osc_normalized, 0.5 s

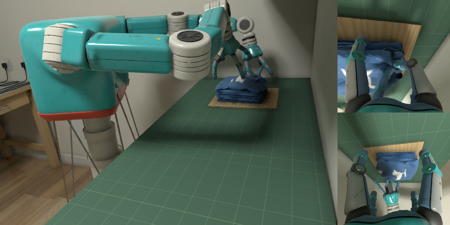R 531 -17 170, 28 36 -89, -27 92 28, 126, tips 0 -73 123, 72 0 123, 0 73 123, -72 0 123. L 669 131 84, 14 -25 -96, 90 44 2, 0, tips 0 8 120, 75 0 122, 0 -4 118, -83 0 119. Base. Camera 305 -949 393, -2 93 -37, 99 -2 -11

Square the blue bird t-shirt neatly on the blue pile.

[0.000, 0.000, 0.000, 0.000, 0.000, 0.000, -1.00, 0.000, 0.000, 0.000, 0.000, 0.000, 0.000, 0.000, 0.000, 0.000, 0.000, 0.000, 0.000, -0.006, 0.002, 0.043, 0.000, 0.000, 0.000, 0.59, 0.000, 0.247, 0.152, 0.115, 0.000, -0.072, 0.000, -0.318, 0.237, -0.064, 0.000, -0.046, 0.000, 0.000, 0.000]
